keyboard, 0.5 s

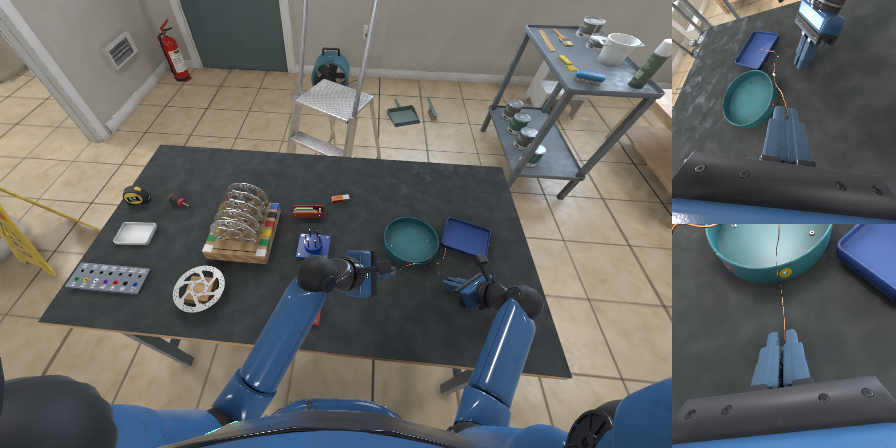R 327 791 367, -35 76 55, 85 0 53, 8. L 124 638 327, 71 61 35, -2 51 -86, 2. Base. Camera 1611, 0 81 59, 100 0 0

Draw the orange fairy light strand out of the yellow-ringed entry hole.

R> z22 L> a7 r5 w10 k7 q2 l3 x2
